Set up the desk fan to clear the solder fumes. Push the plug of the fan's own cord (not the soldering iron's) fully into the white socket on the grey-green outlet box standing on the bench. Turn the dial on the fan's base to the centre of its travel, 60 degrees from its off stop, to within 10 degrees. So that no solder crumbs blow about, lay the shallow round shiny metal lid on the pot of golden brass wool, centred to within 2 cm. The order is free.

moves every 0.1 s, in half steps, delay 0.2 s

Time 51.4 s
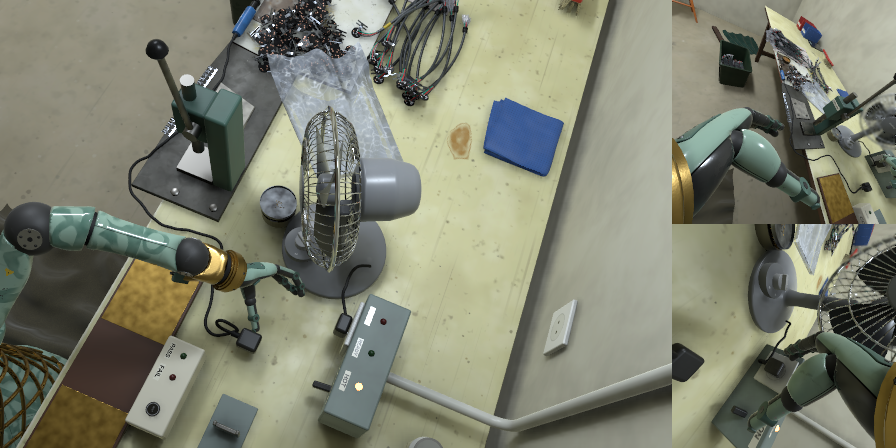C565 R503762328543569442567519572080t513490603i517589604m504589606e419709336 L365720399578536448465457417081t513510603i518411604m503411605e278720379

hold
hold
hold
hold
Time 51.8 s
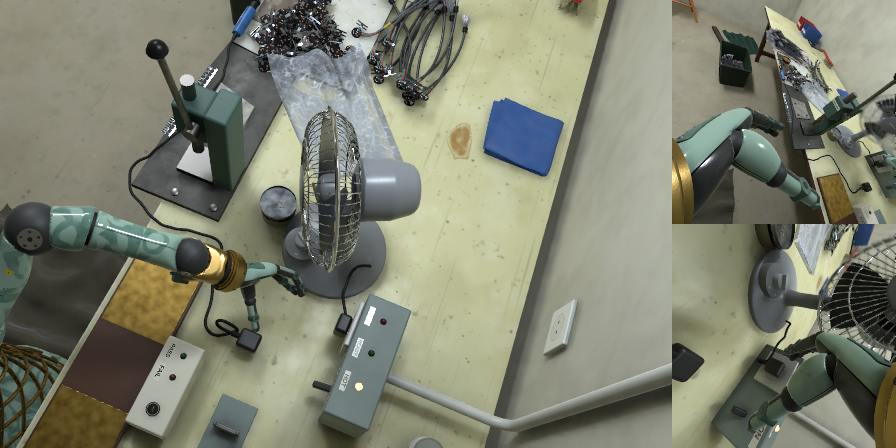C565 R503762328543569442567519572080t513490603i517589604m504589606e419709336 L365720399578536448465457417081t513510603i518411604m503411605e278720379

hold
hold
hold
hold
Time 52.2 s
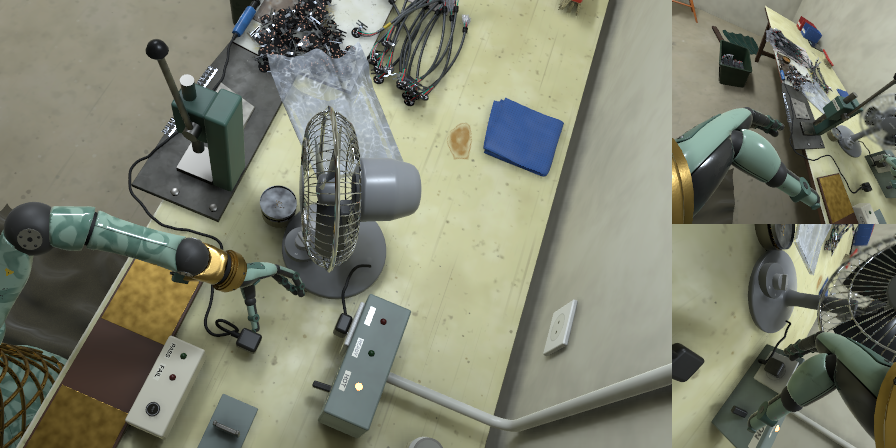C565 R503762328543569442567519572080t513490603i517589604m504589606e419709336 L365720399578536448465457417081t513510603i518411604m503411605e278720379

hold
hold
hold
hold
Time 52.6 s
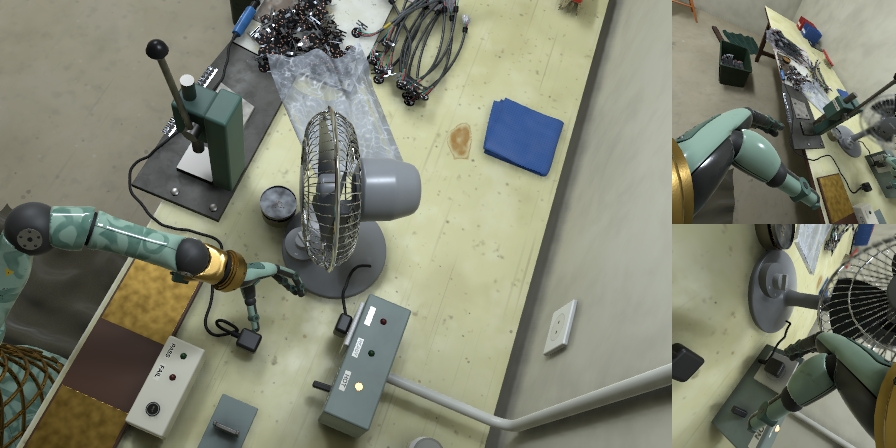C565 R503762328543569442567519572080t513490603i517589604m504589606e419709336 L365720399578536448465457417081t513510603i518411604m503411605e278720379

hold
hold
hold
hold
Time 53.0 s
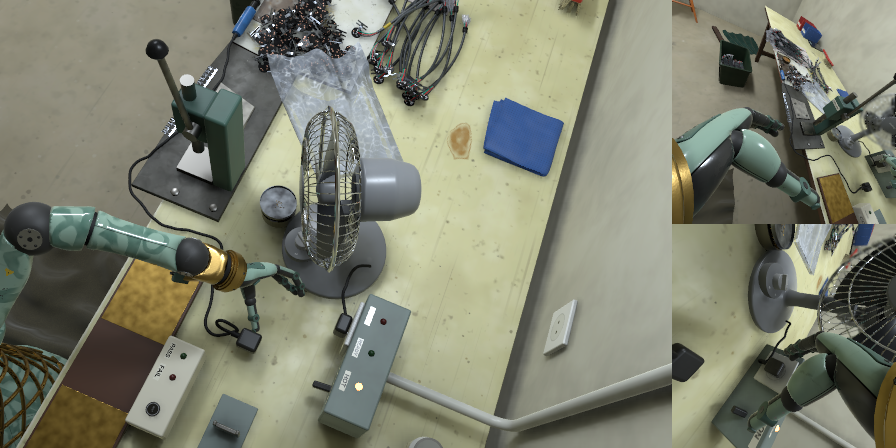C565 R503762328543569442567519572080t513490603i517589604m504589606e419709336 L365720399578536448465457417081t513510603i518411604m503411605e278720379

hold
hold
hold
hold
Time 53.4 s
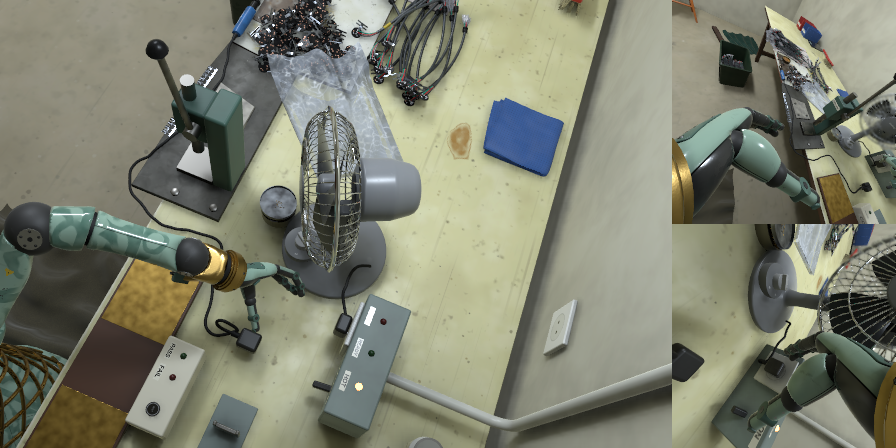C565 R503762328543569442567519572080t513490603i517589604m504589606e419709336 L365720399578536448465457417081t513510603i518411604m503411605e278720379

hold
hold
hold
hold
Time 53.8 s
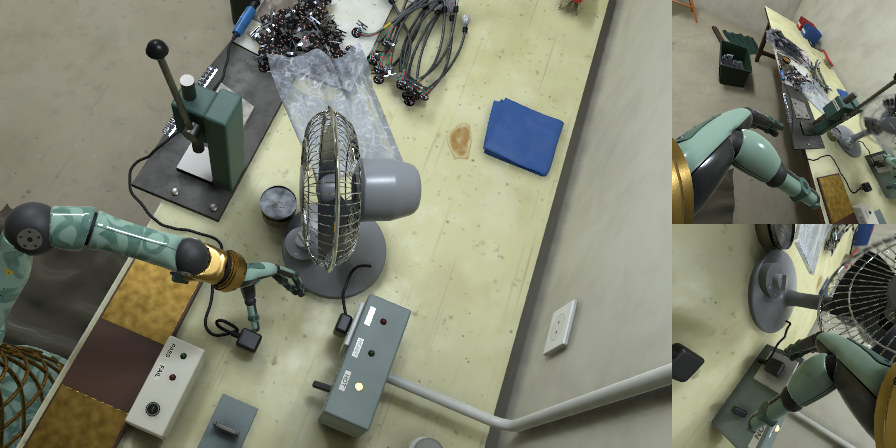C565 R503762328543569442567519572080t513490603i517589604m504589606e419709336 L365720399578536448465457417081t513510603i518411604m503411605e278720379

hold
hold
hold
hold
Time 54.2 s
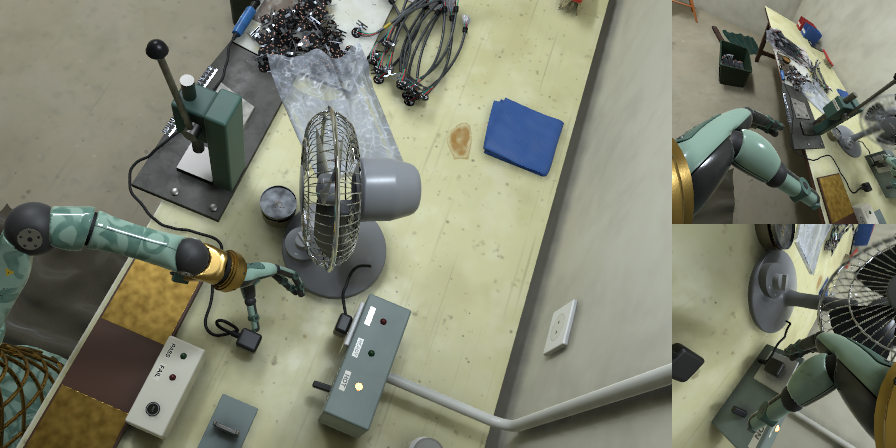C565 R503762328543569442567519572080t513490603i517589604m504589606e419709336 L365720399578536448465457417081t513510603i518411604m503411605e278720379

hold
hold
hold
hold
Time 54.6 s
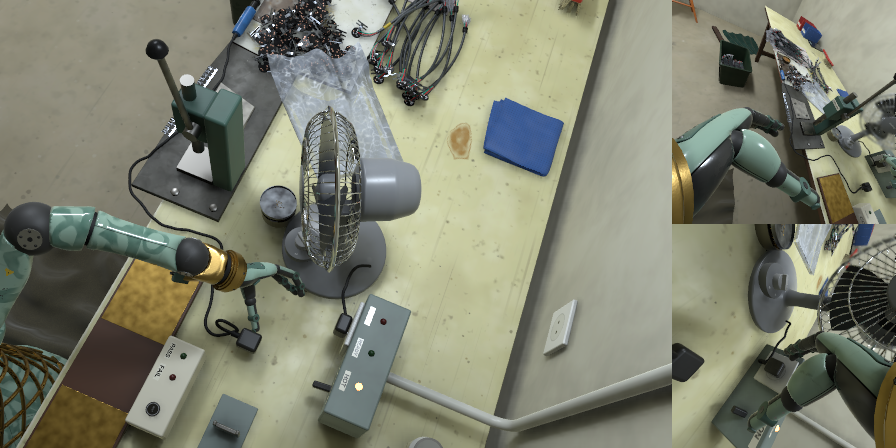C565 R503762328543569442567519572080t513490603i517589604m504589606e419709336 L365720399578536448465457417081t513510603i518411604m503411605e278720379

hold
hold
hold
hold
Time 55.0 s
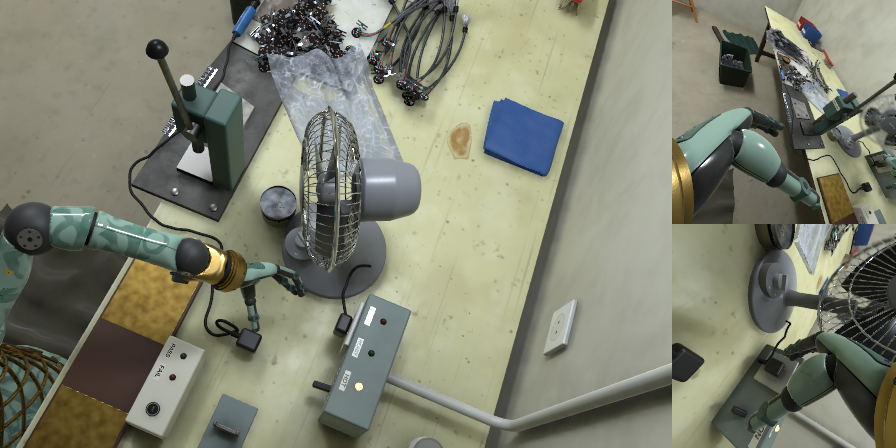C565 R503762328543569442567519572080t513490603i517589604m504589606e419709336 L365720399578536448465457417081t513510603i518411604m503411605e278720379

hold
hold
hold
hold
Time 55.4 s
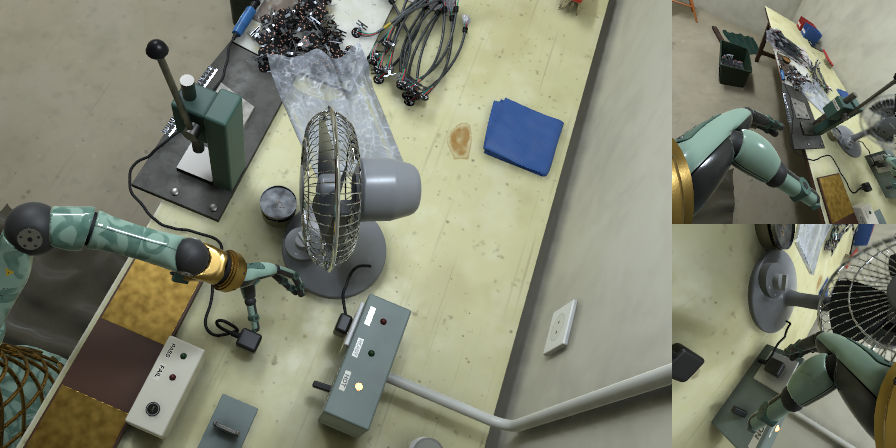C565 R503762328543569442567519572080t513490603i517589604m504589606e419709336 L365720399578536448465457417081t513510603i518411604m503411605e278720379

hold
hold
hold
hold
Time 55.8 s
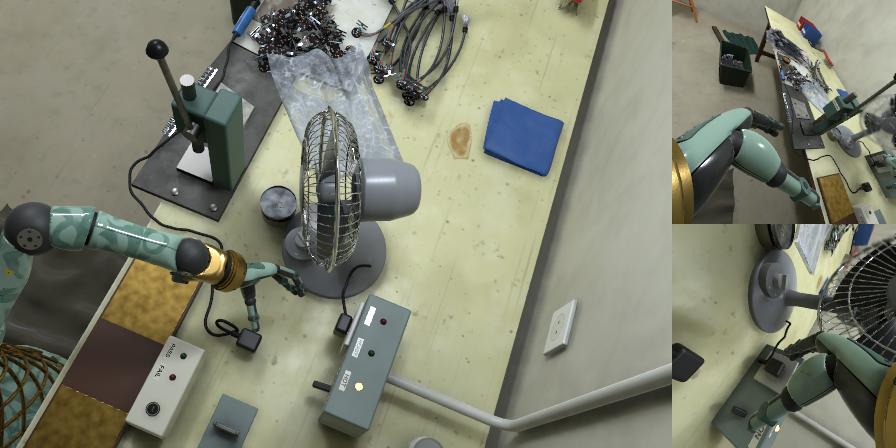C565 R503762328543569442567519572080t513490603i517589604m504589606e419709336 L365720399578536448465457417081t513510603i518411604m503411605e278720379

hold
hold
hold
hold
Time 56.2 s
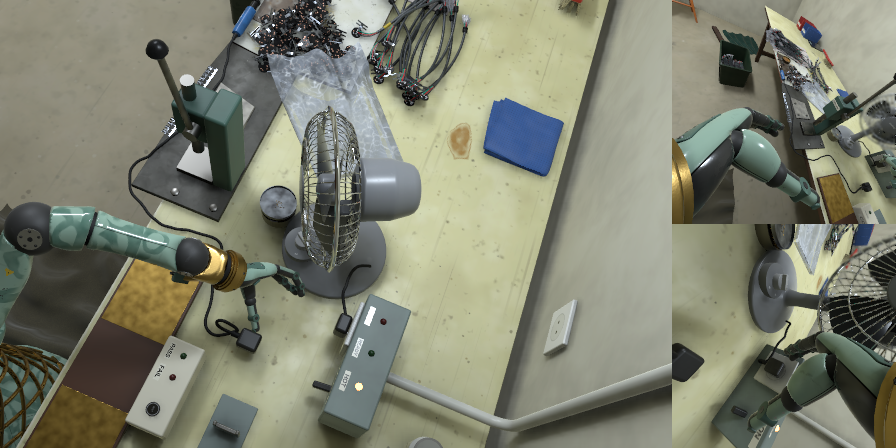C565 R503762328543569442567519572080t513490603i517589604m504589606e419709336 L365720399578536448465457417081t513510603i518411604m503411605e278720379

hold
hold
hold
hold
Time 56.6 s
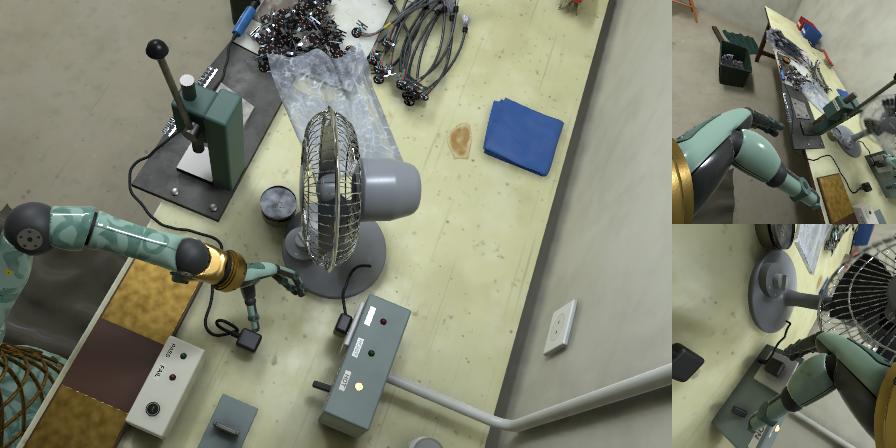C565 R503762328543569442567519572080t513490603i517589604m504589606e419709336 L365720399578536448465457417081t513510603i518411604m503411605e278720379

hold
hold
hold
hold
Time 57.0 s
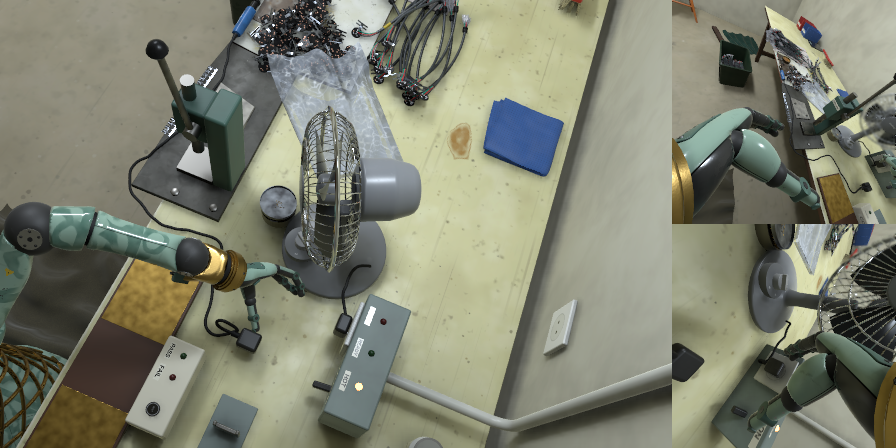C565 R503762328543569442567519572080t513490603i517589604m504589606e419709336 L365720399578536448465457417081t513510603i518411604m503411605e278720379

hold
hold
hold
hold
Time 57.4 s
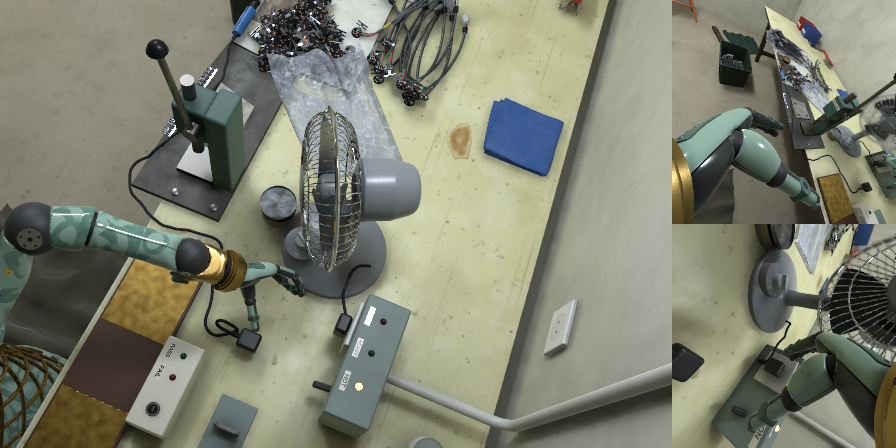C565 R503762328543569442567519572080t513490603i517589604m504589606e419709336 L365720399578536448465457417081t513510603i518411604m503411605e278720379

hold
hold
hold
hold
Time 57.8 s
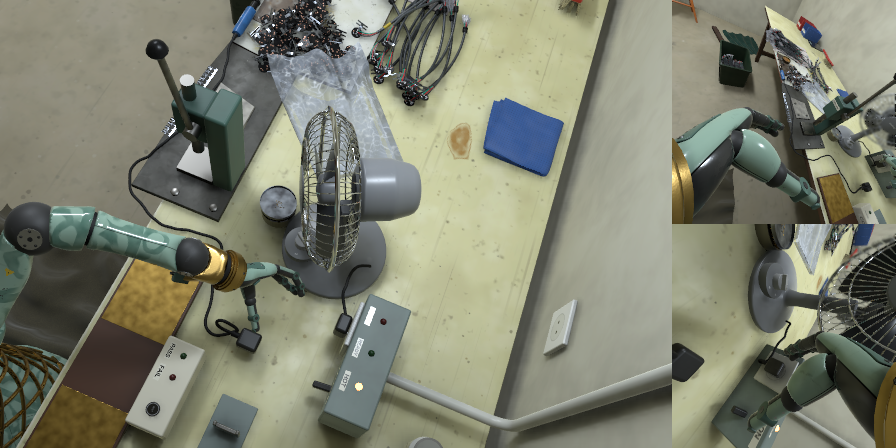C565 R503762328543569442567519572080t513490603i517589604m504589606e419709336 L365720399578536448465457417081t513510603i518411604m503411605e278720379

hold
hold
hold
hold
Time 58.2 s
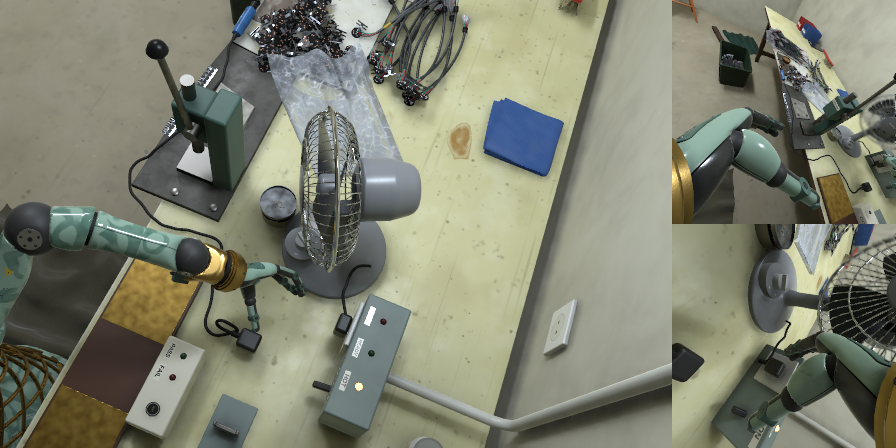C565 R503762328543569442567519572080t513490603i517589604m504589606e419709336 L365720399578536448465457417081t513510603i518411604m503411605e278720379

hold
hold
hold
hold
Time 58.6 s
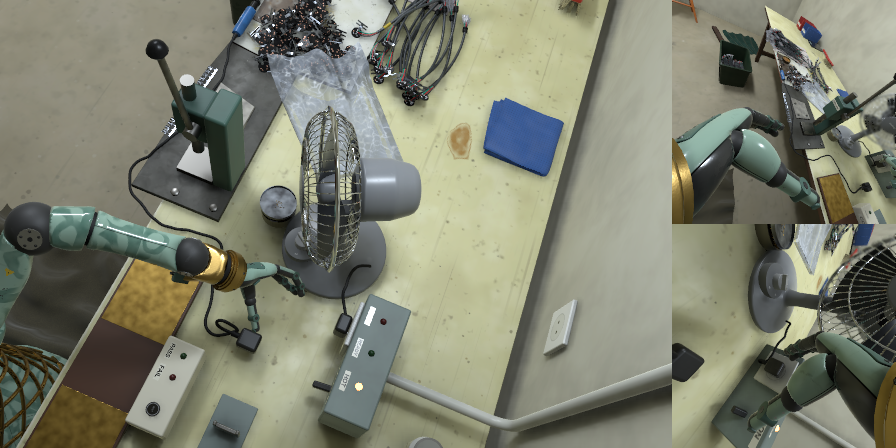C565 R503762328543569442567519572080t513490603i517589604m504589606e419709336 L365720399578536448465457417081t513510603i518411604m503411605e278720379

hold
hold
hold
hold
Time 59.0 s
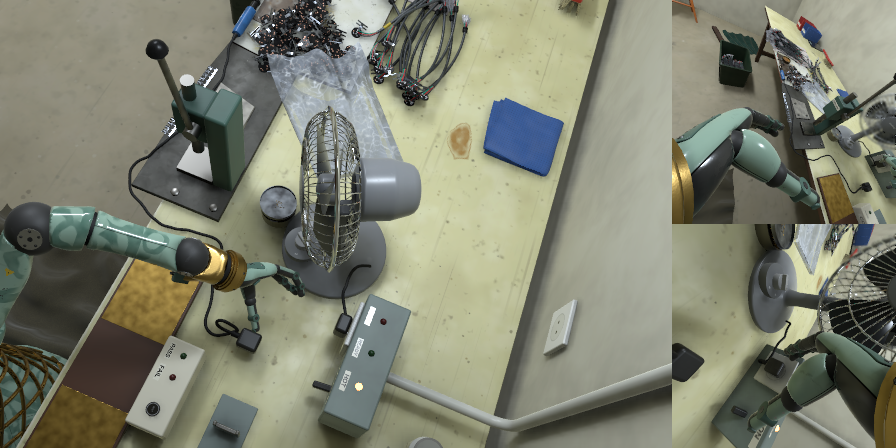C565 R503762328543569442567519572080t513490603i517589604m504589606e419709336 L365720399578536448465457417081t513510603i518411604m503411605e278720379

hold
hold
hold
hold
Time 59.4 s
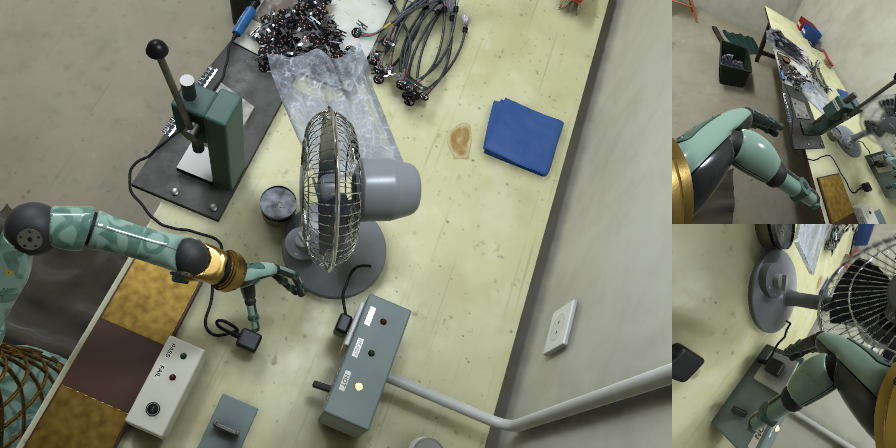C565 R503762328543569442567519572080t513490603i517589604m504589606e419709336 L365720399578536448465457417081t513510603i518411604m503411605e278720379

hold
hold
hold
hold
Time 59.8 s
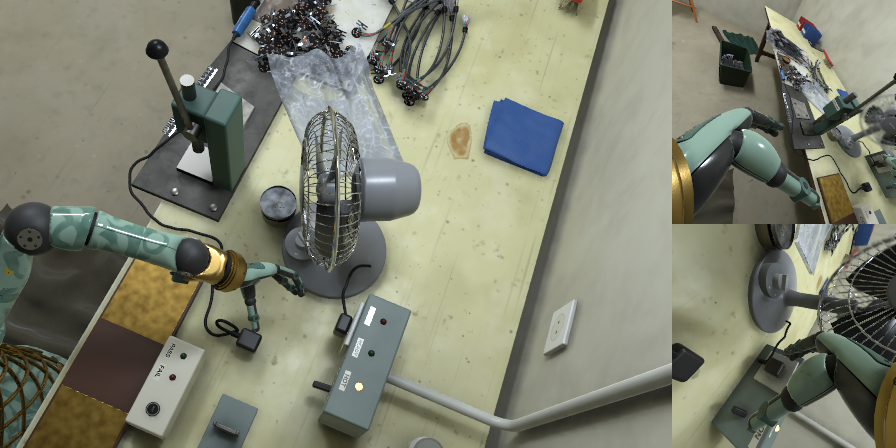C565 R503762328543569442567519572080t513490603i517589604m504589606e419709336 L365720399578536448465457417081t513510603i518411604m503411605e278720379

hold
hold
hold
hold
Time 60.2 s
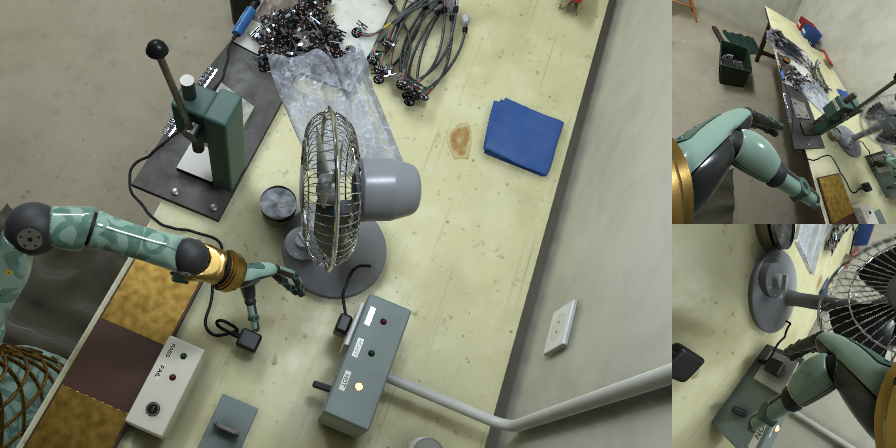C565 R503762328543569442567519572080t513490603i517589604m504589606e419709336 L365720399578536448465457417081t513510603i518411604m503411605e278720379

done
